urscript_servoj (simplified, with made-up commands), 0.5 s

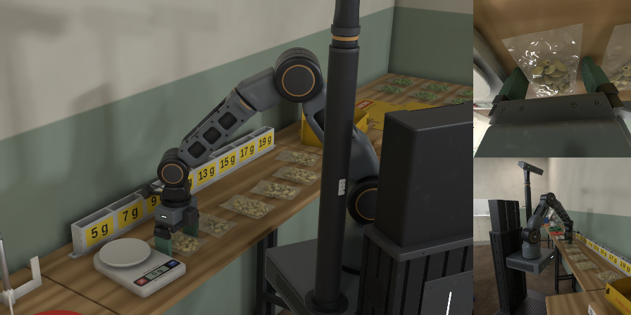R joints -65 26 110 0 44 27, 244 390 12, 0 0 -100, 61 -79 0, 94. Torso joints 386. Base. Camera -973 732 758, 85 -34 -39, -37 -93 0
servoj([-1.1293, 0.4540, 1.9134, -0.0007, 0.7730, 0.4773])
rq_move(1)
set_torso([0.386])
set_base([0.000, 0.000, 0.0000])

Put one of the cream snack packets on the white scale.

servoj([-1.1294, 0.4554, 1.9116, 0.0001, 0.7748, 0.4767])
rq_move(70)
set_base([0.000, 0.000, 0.0004])
